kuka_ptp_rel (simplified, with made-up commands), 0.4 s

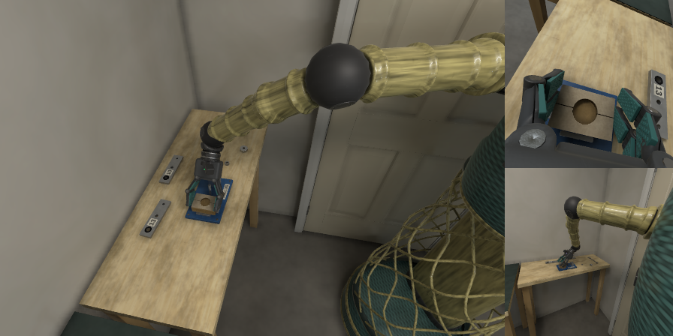R joints 101 -9 -40 81 103 -74 37, 876 -309 55, 31 60 -74, 91 -42 4, 79. Torso joints 834. Base. Camera 848 263 819, -16 -66 -73, -97 24 -1

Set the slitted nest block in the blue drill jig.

PTP_REL {A1 -1.04, A2 2.34, A3 1.38, A4 -2.16, A5 -0.48, A6 -2.11, A7 0.74}
GRIP(67.9)
